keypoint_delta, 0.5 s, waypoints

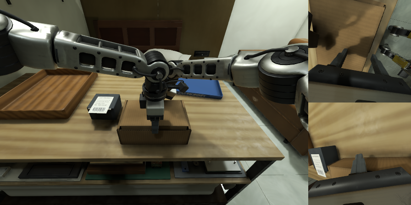R -6 382 485, -40 88 24, 91 40 6, 0. L 3 339 322, 0 100 9, 1 9 -100, 71. Base. Head 2 39. Camera 1289, 0 62 78, 100 0 0

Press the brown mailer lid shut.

R500500500495499500503502500 L500516509500492483500509475 B500500500 E501500
